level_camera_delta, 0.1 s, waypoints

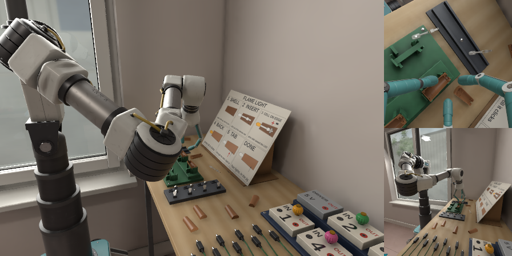R -32 410 963, -13 89 43, 73 -20 65, 37, tips 0 -25 199, 21 12 199, -22 12 199. Base. Camera 492, 0 33 95, 100 0 0

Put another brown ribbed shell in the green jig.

R535495540491594498501t500500500i500500500m500500500 B500500500
